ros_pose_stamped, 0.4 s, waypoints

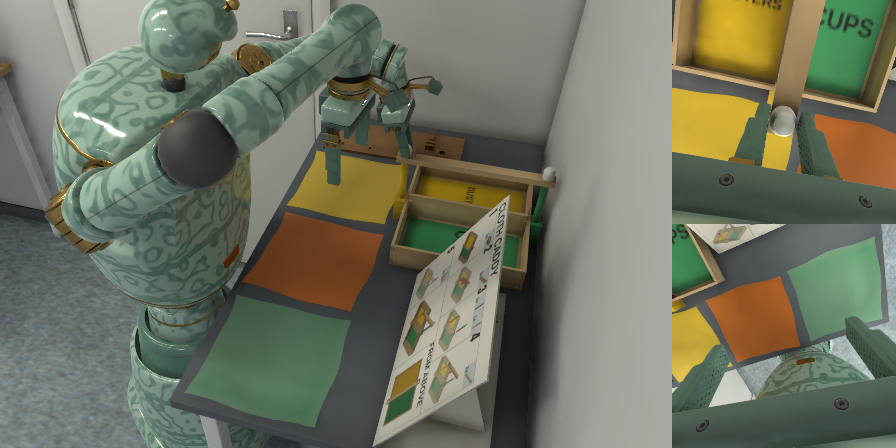R 412 12 398, 0 0 -100, 0 -100 0, 110. L 414 358 199, 25 3 -97, 12 -99 0, 27. Base. Camera 714 -743 971, -30 69 -66, 92 39 0
right_pose: {position: {x: 0.4118, y: 0.0116, z: 0.3978}, orientation: {x: -1.000, y: 0.000, z: -0.001, w: 0.000}}
right_gripper: {position: 0.1100}
left_pose: {position: {x: 0.4136, y: 0.3577, z: 0.1995}, orientation: {x: -0.990, y: -0.059, z: -0.129, w: 0.006}}
left_gripper: {position: 0.0268}
base: {forward: 0.0000, left: 0.0000, turn_left: 0.000}

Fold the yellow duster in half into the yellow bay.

right_pose: {position: {x: 0.4115, y: 0.0114, z: 0.3977}, orientation: {x: -1.000, y: 0.000, z: -0.001, w: 0.000}}
left_pose: {position: {x: 0.4131, y: 0.3575, z: 0.1997}, orientation: {x: -0.990, y: -0.058, z: -0.128, w: 0.006}}
left_gripper: {position: 0.0443}
base: {forward: 0.0001, left: -0.0001, turn_left: 0.000}
